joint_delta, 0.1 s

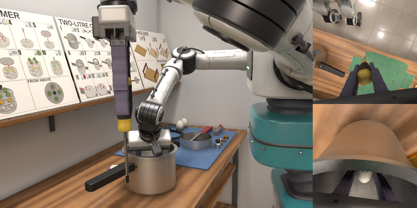R joints 93 -4 -120 81 83 -90 156, 463 -70 42, 20 -50 -85, 93 36 1, 51. L joints 118 66 -88 108 -70 112 -119, 382 330 328, 0 0 -100, -26 97 0, 29. Torso joints 374. Base. Camera 194 789 412, 26 -95 -16, -97 -26 -3

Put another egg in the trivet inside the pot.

R502501502502501498500506 L500500500500500500500471 B500500500
